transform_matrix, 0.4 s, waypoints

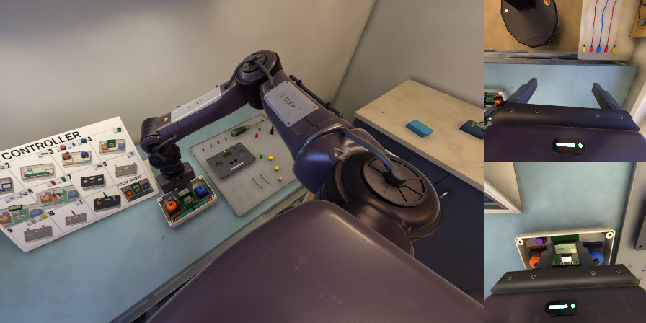R 500 -153 33, 0 0 -100, -17 -99 0, 43. L 336 280 232, 0 0 -100, 24 97 0, 110. Base. Head -46 52. Camera 104 -53 651, 43 -45 -78, -72 -70 0
right matrix: 0.985 -0.172 0.003 0.500 -0.172 -0.985 -0.001 -0.153 0.003 0.000 -1.000 0.033; gripper: 0.043
left matrix: -0.970 0.242 -0.002 0.336 0.242 0.970 0.000 0.280 0.002 0.000 -1.000 0.232; gripper: 0.110
base: 0.000 0.000 0.000
head: -0.800 0.900

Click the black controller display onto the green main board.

right matrix: 0.985 -0.173 -0.003 0.500 -0.173 -0.985 0.000 -0.154 -0.002 0.001 -1.000 0.031; gripper: 0.033
left matrix: -0.970 0.242 -0.003 0.338 0.242 0.970 0.000 0.280 0.003 -0.001 -1.000 0.232
base: 0.000 0.000 0.001
